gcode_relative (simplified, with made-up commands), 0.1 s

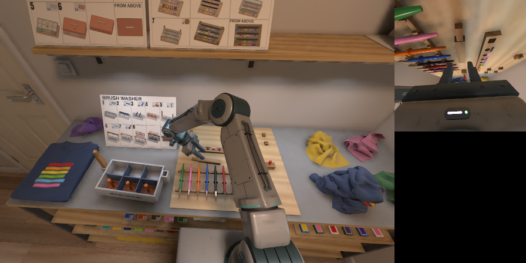R 542 151 78, -7 -67 -74, 99 -10 -1, 35. Base. Camera 4 154 801, 69 3 -72, 5 -100 0

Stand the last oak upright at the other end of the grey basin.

G91 G1 X0.3 Y-0.9 Z0.2 A-0.3 B0.0 C0.1 S34.9
